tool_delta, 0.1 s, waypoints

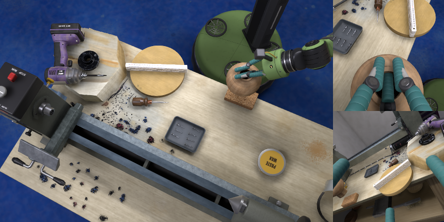R -99 868 863, -34 7 -94, -94 1 35, 102. L 173 932 419, -79 60 5, -24 -40 88, 14. Camera 1991, -6 95 31, 100 6 0

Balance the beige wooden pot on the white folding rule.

R500500500 L501500499500500501486
